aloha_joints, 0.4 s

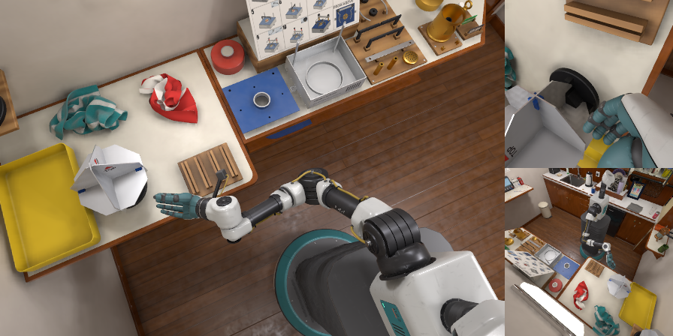R joints 6 38 109 -5 -63 -142, 531 -511 162, 88 -43 18, 8 -22 -97, 50, tips 15 14 125, 21 79 125, 4 79 125, -12 80 122, -27 82 109. Torso joints 335. Base. Camera 342 -236 1133, -10 -26 -96, -94 35 0
[0.113, 0.662, 1.905, -0.087, -1.094, -2.476, 0.52, 0.015, 0.014, 0.125, 0.021, 0.079, 0.125, 0.004, 0.079, 0.125, -0.012, 0.080, 0.122, -0.027, 0.082, 0.109, 0.335, 0.000, 0.000, 0.000]

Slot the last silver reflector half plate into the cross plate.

[0.075, 0.740, 2.068, -0.046, -1.231, -2.426, 0.52, 0.015, 0.014, 0.125, 0.021, 0.080, 0.125, 0.004, 0.079, 0.125, -0.012, 0.080, 0.122, -0.027, 0.082, 0.109, 0.335, 0.000, 0.000, 0.000]
